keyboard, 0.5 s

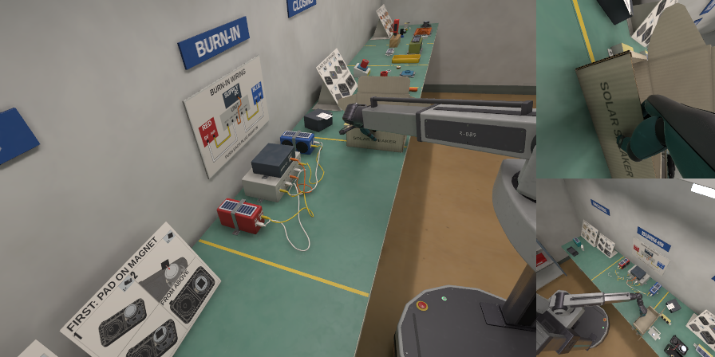R 396 721 1232, 54 83 -14, 25 0 97, 0, tips 15 43 122, 21 56 121, 3 53 123, -13 51 120, -28 52 107. Base. Camera 785, -9 58 81, 99 15 0

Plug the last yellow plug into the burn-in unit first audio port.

> thumb 0 -1 1 index 0 -1 -1 middle 0 -2 -1 ring 2 -8 -4
